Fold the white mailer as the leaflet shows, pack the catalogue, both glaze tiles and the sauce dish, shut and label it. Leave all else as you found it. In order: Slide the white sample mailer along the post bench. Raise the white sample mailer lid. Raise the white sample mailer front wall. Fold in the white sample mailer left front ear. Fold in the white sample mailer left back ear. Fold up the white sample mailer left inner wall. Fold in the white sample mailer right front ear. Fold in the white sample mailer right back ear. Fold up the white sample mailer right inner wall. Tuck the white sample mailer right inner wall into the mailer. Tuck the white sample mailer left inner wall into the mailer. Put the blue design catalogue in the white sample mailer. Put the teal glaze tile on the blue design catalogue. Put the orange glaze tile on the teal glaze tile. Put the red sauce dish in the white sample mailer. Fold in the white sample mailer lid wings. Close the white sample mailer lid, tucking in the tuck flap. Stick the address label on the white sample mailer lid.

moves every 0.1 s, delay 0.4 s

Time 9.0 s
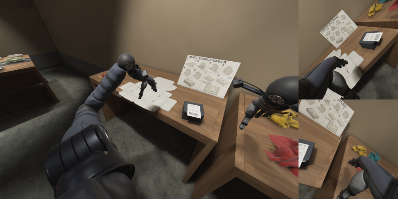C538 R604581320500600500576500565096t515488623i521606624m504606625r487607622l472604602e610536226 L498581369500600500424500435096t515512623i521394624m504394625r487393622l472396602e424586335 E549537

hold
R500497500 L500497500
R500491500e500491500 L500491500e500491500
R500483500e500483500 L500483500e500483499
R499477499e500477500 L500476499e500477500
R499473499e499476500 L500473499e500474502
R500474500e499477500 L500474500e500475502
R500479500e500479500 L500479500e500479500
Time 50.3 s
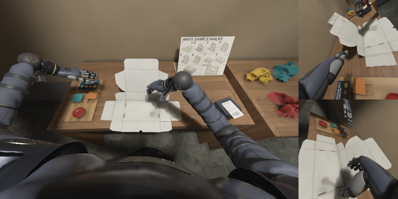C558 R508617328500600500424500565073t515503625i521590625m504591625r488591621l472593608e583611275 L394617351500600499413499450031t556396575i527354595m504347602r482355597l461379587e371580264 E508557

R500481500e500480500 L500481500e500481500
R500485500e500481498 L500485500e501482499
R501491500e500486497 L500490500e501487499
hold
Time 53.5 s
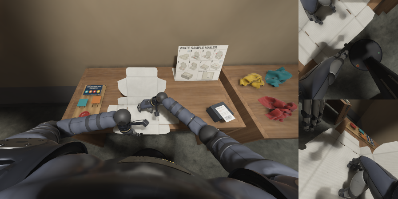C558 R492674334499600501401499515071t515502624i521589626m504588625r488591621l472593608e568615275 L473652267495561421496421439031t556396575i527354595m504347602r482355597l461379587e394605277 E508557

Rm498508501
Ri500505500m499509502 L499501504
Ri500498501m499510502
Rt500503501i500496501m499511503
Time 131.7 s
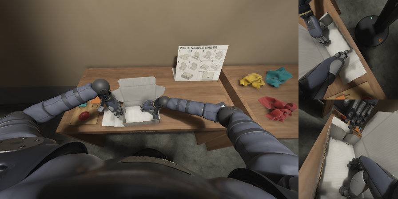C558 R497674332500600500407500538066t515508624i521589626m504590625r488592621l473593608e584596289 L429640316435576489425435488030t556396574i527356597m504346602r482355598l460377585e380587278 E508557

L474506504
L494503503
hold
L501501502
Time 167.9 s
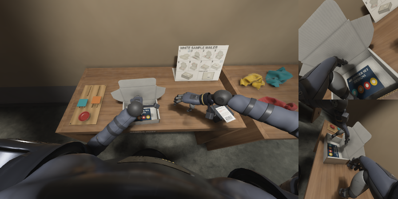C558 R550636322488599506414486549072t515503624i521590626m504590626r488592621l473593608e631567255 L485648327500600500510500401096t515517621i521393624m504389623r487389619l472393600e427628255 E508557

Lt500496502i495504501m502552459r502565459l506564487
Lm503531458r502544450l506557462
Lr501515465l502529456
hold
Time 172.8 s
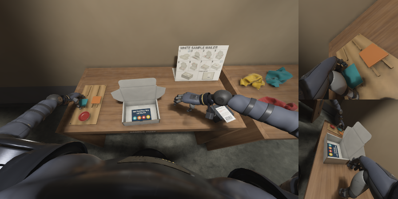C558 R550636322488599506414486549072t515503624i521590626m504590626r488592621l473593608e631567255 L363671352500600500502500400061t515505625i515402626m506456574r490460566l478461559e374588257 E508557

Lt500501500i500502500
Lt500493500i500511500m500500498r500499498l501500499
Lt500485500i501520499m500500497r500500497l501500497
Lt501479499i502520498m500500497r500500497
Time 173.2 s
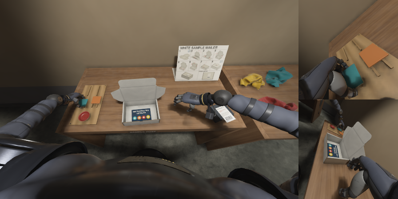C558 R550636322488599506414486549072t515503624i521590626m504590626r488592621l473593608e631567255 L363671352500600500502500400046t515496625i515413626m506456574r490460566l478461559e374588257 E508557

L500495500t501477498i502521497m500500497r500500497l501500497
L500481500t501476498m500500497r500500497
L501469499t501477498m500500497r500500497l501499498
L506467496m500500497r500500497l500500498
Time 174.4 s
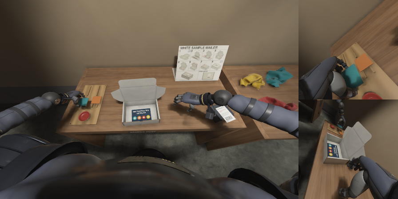C558 R550636322488599506414486549072t515503624i521590626m504590626r488592621l473593608e631567255 L378655343499600500502500400044t515495625i514416625m506456565r490459558l479460552e365570250 E508557

L551494474r499499499l500499500e512523482
L552495480e514527491
L553497487500499500500e517533500
L555499494
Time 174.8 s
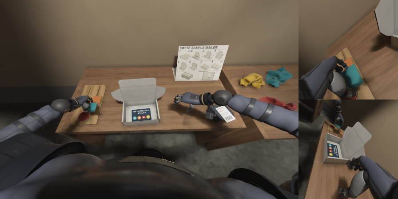C558 R550635322488599506414486549072t515503624i521590626m504590626r488592621l473593608e631567256 L399652330500600500503500400044t515495625i514416625m506455563r490458557l478459551e367577237 E508557

L557500500500499499500
L558500504500499499500
L559501505
L559501506499499500500
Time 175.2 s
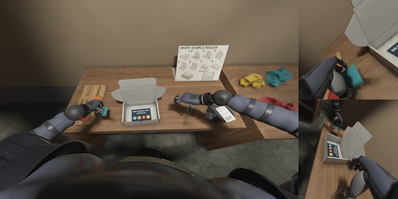C558 R550636322488599506414486549072t515503624i521590626m504590626r488592621l473593608e631567256 L421650322499600500504500400044t515495625i514416625m506455563r490458556l478458551e373589233 E508557

L558501506499498500500
L558501506500498499500
L558501505
L558501505500499500500e552521522
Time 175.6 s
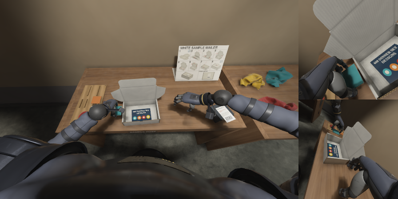C558 R550635322488599506414486549072t515503624i521590626m504590626r488592621l473593608e631567255 L446651324500600500505500400044t515495625i514416625m506455563r490458556l478458551e388608240 E508557

L558501506500498500500t500478499r500499499e552516522
L558501506e552511520
L549501505500499500500e540505520
L527500502e519501513
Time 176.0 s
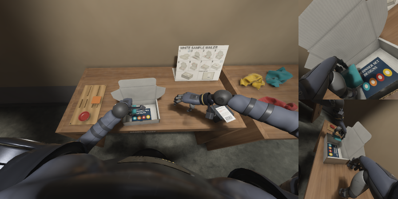C558 R550636322488599506414486549072t515503624i521590626m504590626r488592621l473593608e631567255 L471651326500600500507500400044t515495625i514416625m506455563r490458556l478458551e411623249 E508557

Le504499505
hold
hold
hold
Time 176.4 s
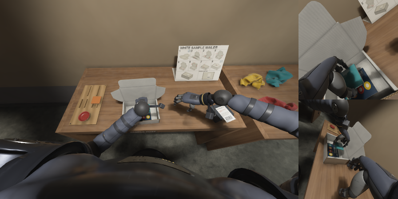C558 R550636322488599506414486549072t515503624i521590626m504590626r488592621l473593608e631567255 L493652329500600500510500400044t515495625i514416625m506455563r490457556l478458551e431628259 E508557

L501514502
L501527503
L500533502
L500531501
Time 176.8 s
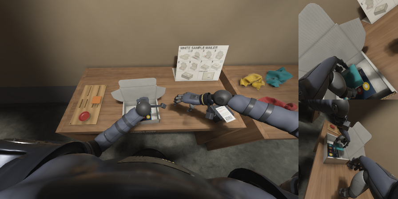C558 R550636322488599506414486549072t515503624i521590626m504590626r488592621l473593608e631567256 L494652329500600500510500400045t515495625i514416625m506455563r490457556l478458551e433628260 E508557

L500526500
L500520499
L500515499e497500499
L500512500
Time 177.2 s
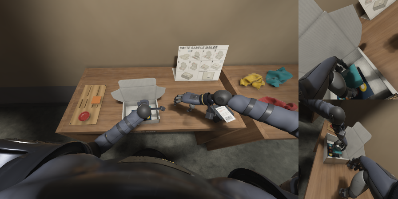C558 R550636322488599506414486549072t515503624i521590626m504590626r488592621l473593608e631567255 L494663330500600500510500400045t515495625i514416625m506455563r490457556l478458551e432628258 E508557

L499507500
L500502500
hold
hold
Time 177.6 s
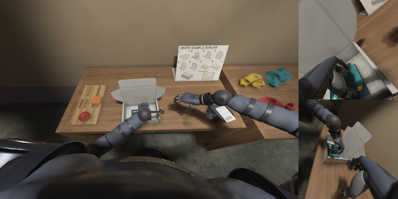C558 R550636322488599506414486549072t515503624i521590626m504590626r488592621l473593608e631567256 L494671329500600500510500400045t515495625i514416625m506455563r490457556l478458551e431628256 E508557

Lt500488500i501511500
Lt500499500i501500500
Lt500501500i500498500
Lt500503500i500498500
Lt500504500i500497500
Lt500508500i500489500m500501503r500501502l500501501
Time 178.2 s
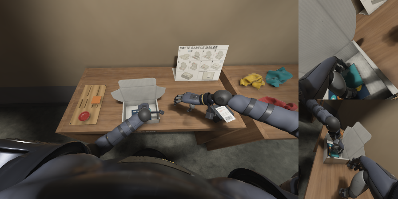C558 R550636322488599506414486549072t515503624i521590626m504590626r488592621l473593608e631567256 L494672330500600500510500400045t515495625i514416625m506455563r490457556l478458551e431628256 E508557

Lt500508500i500488500m500501507r501503503l500500503
Lt500503500i500492500m500502507r500501505l500501504
Lt501500500m500500506r500501503l501503504
Lm500500505r499499505l501502505
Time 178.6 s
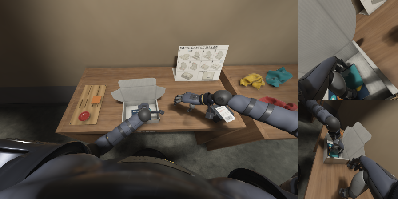C558 R550636322488599506414486549072t515503624i521590626m504590626r488592621l473593608e631567256 L494672330500600500510500400050t514499625i514413625m506455563r490457556l478458551e431628256 E508557

Lr500501505
hold
Lr500500502l500500501
Lr500500501
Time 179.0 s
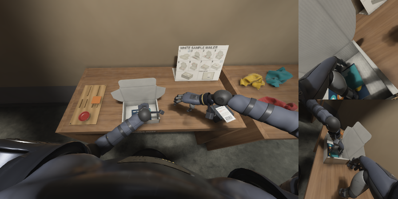C558 R550636322488599506414486549072t515503624i521590626m504590626r488592621l473593608e631567256 L494672330500600500510500400061t515505625i514401625m506457570r490459560l478460555e431628256 E508557

hold
L500487500
L500464500
L497449500
L493448499e498497512
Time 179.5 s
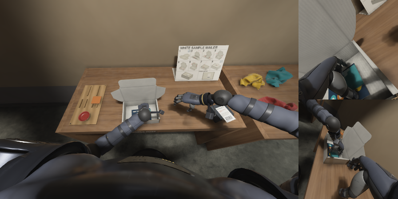C558 R550636322488599506414486549072t515503624i521590626m504590626r488592621l473593608e631567256 L494672330500600500510500400061t515505625i514401625m506457574r490460565l478461559e431628256 E508557

L481460498
L464478496
L450492494
L444498494
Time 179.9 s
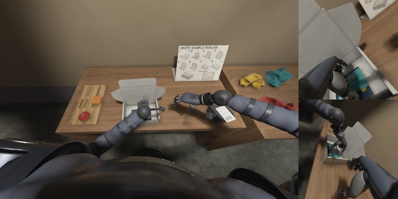C558 R550636322488599506414486549072t515503624i521590626m504590626r488592621l473593608e631567255 L494660330500600500510500400061t515505625i514401625m506457574r490460566l478461559e432628258 E508557

L442500494e447482480
L442500493
L442500494
L442500494
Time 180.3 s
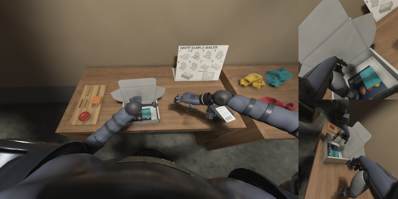C558 R550636322488599506414486549072t515503624i521590626m504590626r488592621l473593608e631567255 L480648328500600500510500400061t515505625i514401625m506457574r490460566l478461559e421626256 E508557

L442500493
L442500493
L443500496e459453480
L445501499
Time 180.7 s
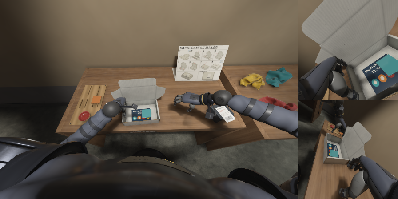C558 R550636322488599506414486549072t515503624i521590626m504590626r488592621l473593608e631567255 L455648325500600500510500400061t515505625i514401625m506457574r490460566l478461559e399616247 E508557

L449502507500501500500
L453504516
L458506527500502501500
L464508537500502501500
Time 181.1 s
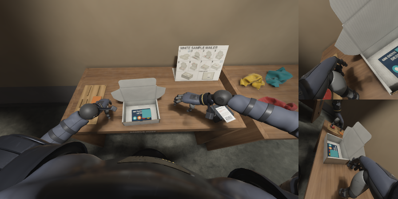C558 R550636322488599506414486549072t515503624i521590626m504590626r488592621l473593608e631567256 L430648323500600500510500400061t515505625i514401625m506457574r490460566l478461559e380598237 E508557

L467509545500502500500
L468509548501502500500
L468509548501503500500
L469509547500503500500
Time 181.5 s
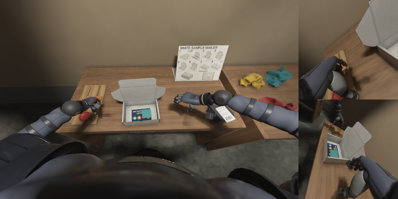C558 R550636322488599506414486549072t515503624i521590626m504590626r488592621l473593608e631567256 L410650329500600500507500400061t515505625i514401625m506457574r490460566l478461559e371585237 E508557

L476506537
L489503518
L499502504
hold
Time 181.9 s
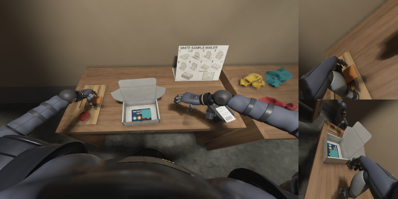C558 R550636322488599506414486549072t515503624i521590626m504590626r488592621l473593608e631567255 L396654349500600500504500400061t515505625i514401625m506457574r490460566l478461559e371584251 E508557

hold
hold
hold
L500501500
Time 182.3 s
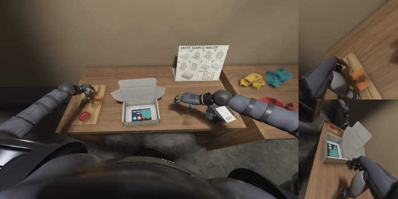C558 R550636322488599506414486549072t515503624i521590626m504590626r488592621l473593608e631567255 L389656359501600499502499400061t515505625i514401625m506457574r490460566l478461559e373587259 E508557

hold
hold
hold
hold
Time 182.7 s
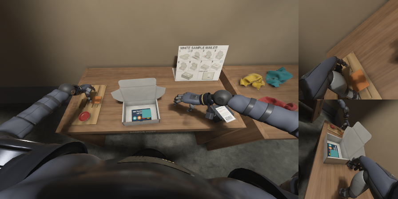C558 R550636322488599506414486549072t515503624i521590626m504590626r488592621l473593608e631567255 L389656359500600500503500400061t515505625i514401625m506457574r490460566l478461559e374587259 E508557

L500514500
L499527500
L500529499
L499523500
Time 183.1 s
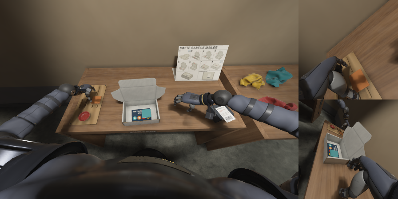C558 R550636322488599506414486549072t515503624i521590626m504590626r488592621l473593608e631567256 L389656359500600500503500400061t515505625i514401625m506457574r490460566l478461559e374587259 E508557

L500520500
L500517500
L500510499
hold
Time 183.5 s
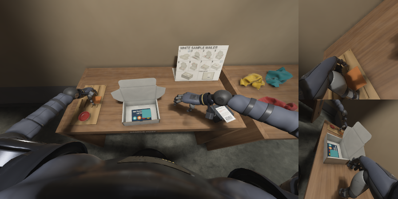C558 R550636322488599506414486549072t515503624i521590626m504590626r488592621l473593608e631567255 L389666359501600499502499400061t515505625i514401625m506457574r490460566l478461559e377592259 E508557

L500500500
hold
Lt500497500i501504500
Lt500489500i501512500
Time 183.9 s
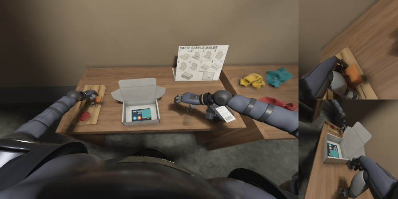C558 R550636322488599506414486549072t515503624i521590626m504590626r488592621l473593608e631567255 L389672359500600500502500400061t515505625i514401625m506457574r490460566l478461559e379596260 E508557

Li500511500
Lt500490500i500510500
Lt500497500i500504500
Lt500497500i501504500
Lt500488500i501512500m500500498r500500498l501500498
Lt500480499i501520499m500500497r500500497
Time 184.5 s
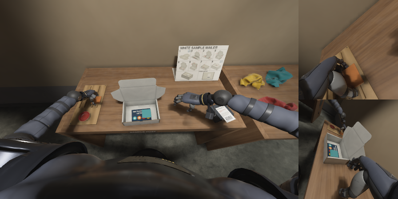C558 R550636322488599506414486549072t515503624i521590626m504590626r488592621l473593608e631567255 L389672359500600500503500400047t515496625i515412626m506457574r490460566l478461559e379596260 E508557

L500497500t501478498i501521498m500500497r500500497l501499497
L500485500t501477498i501522498m500500497r500500497
L500472499m500500497r500500497l501499498
L503468496m500500497r500500497l500500498
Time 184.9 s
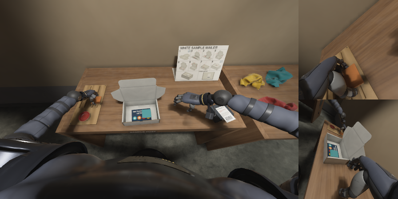C558 R550636322488599506414486549072t515503624i521590626m504590626r488592621l473593608e631567255 L389672359500600500503500400044t515494625i515414626m506457573r490460565l479461558e379596260 E508557

L507471490m500500497r500500497l500500498
L516478476
L525484463m500500497r500499497l500499498
L531488455
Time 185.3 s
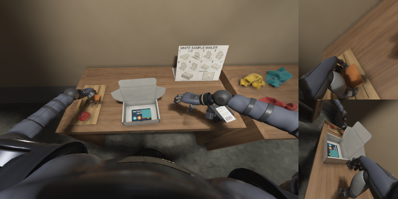C558 R550636322488599506414486549072t515503624i521590626m504590626r488592621l473593608e631567255 L389664358500600500503500400043t515494625i515414626m506456569r490460561l479460555e377593259 E508557

L532489454
L533491455m500499498r500499499l500499499
L535492459500500500500
L539494467
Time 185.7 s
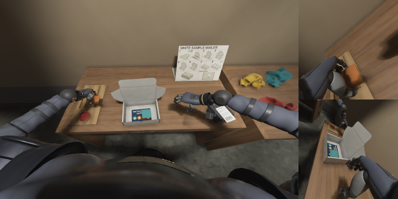C558 R550636322488599506414486549072t515503624i521590626m504590626r488592621l473593608e631567255 L397655347500600500503500400043t515494625i515414626m506456565r490459558l478459553e371585251 E508557

L543496477r499499499l500500499
L548498488499499500500
L552499497
L556500502500499500500
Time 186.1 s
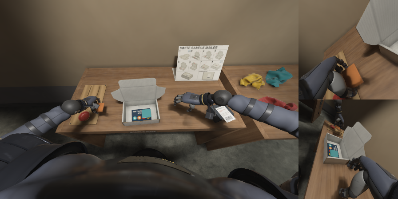C558 R550636322488599506414486549072t515503624i521590626m504590626r488592621l473593608e631567256 L412651328500600501503501400043t515494625i515414626m506455563r490458557l478458551e370583239 E508557

L557501504500499499500
L557502505500499499500
L557502505500499500500
L558501505500499500500
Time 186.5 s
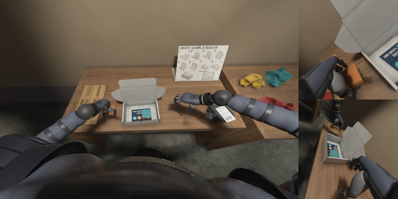C558 R550636322488599506414486549072t515503624i521590626m504590626r488592621l473593608e631567256 L433651324500600500504500400043t515493625i515414626m506455563r490458556l478458551e378597238 E508557

L558500506500498500500e551528524
L557501506
L556501505500499500500
L557501505500499499500
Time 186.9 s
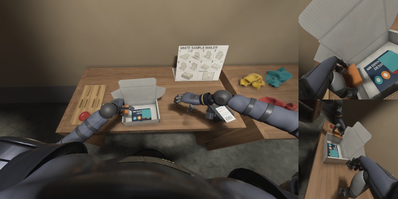C558 R550636322488599506414486549072t515503624i521590626m504590626r488592621l473593608e631567256 L458651326500600500506500400043t515493625i515414626m506455563r490458556l478458551e397615246 E508557

L553501504500499499500
L533500502500499500500
L512500501
L500500500
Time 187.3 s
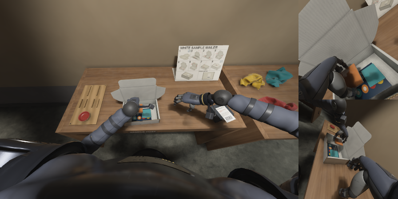C558 R550636322488599506414486549072t515503624i521590626m504590626r488592621l473593608e631567255 L482652328500600500508500400043t515493625i515414626m506455563r490458556l478458551e419625255 E508557

hold
hold
hold
L500513500e496500499
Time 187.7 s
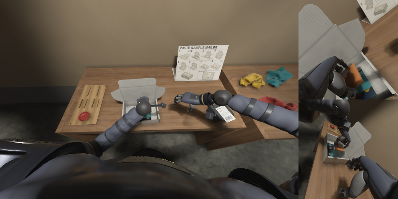C558 R550636322488599506414486549072t515503624i521590626m504590626r488592621l473593608e631567255 L494652330500600500509500400043t515493625i515414626m506455563r490458556l478458551e433628260 E508557

L500526500e495500495
L500532500e496500493
L500530500e498500494
L500525500
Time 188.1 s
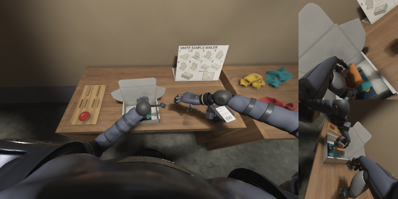C558 R550636322488599506414486549072t515503624i521590626m504590626r488592621l473593608e631567256 L494652330500600500509500400043t515493625i515414626m506455563r490458556l478458551e433628260 E508557

L500518499
L500514499
L500512500
L500507500
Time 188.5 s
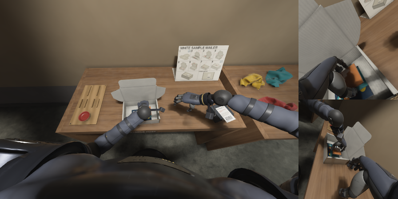C558 R550636322488599506414486549072t515503624i521590626m504590626r488592621l473593608e631567256 L494666330500600500509500400043t515493625i515414626m506455563r490458556l478458551e432628257 E508557

hold
hold
hold
Lt501483499i502517499
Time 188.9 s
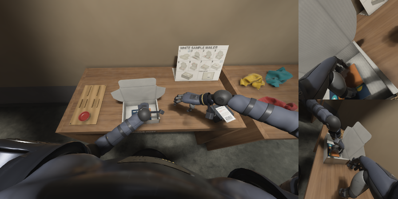C558 R550636322488599506414486549072t515503624i521590626m504590626r488592621l473593608e631567256 L494672330500600500509500400044t515494625i515415626m506455563r490458556l478458551e431628256 E508557

Lt500494500i500506500
Lt500501500i500499500
Lt500502500i500498500
Lt500503500i500497500
Lt500503500i500496500
Lt500509500i500490500m500501505r500500503l501501504
Lt500507500m500502507r500501503l500501503
Lm500501508r500502507l501502506
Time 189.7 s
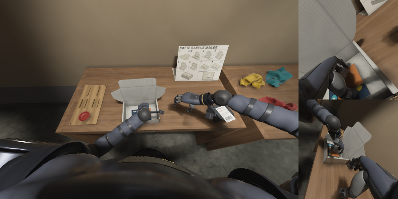C558 R550636322488599506414486549072t515503624i521590626m504590626r488592621l473593608e631567256 L494672330500600500509500400047t515497624i515413626m506455563r490458556l478458551e431628256 E508557

Lm500500506r500501504l500500503
Lm500499504l500499503
Lr500500502l500500502
hold
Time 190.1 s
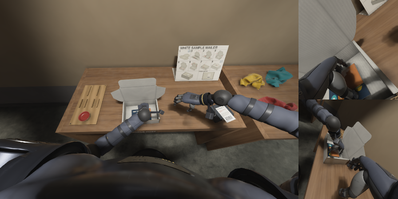C558 R550636322488599506414486549072t515503624i521590626m504590626r488592621l473593608e631567256 L494672330500600500509500400060t515505624i515403626m506457569r490458559l478459554e431628256 E508557

Lm500500501r500500502
Lr500500502l501500501
Ll501500501
hold
L500487500t500505499i500495499l500501501
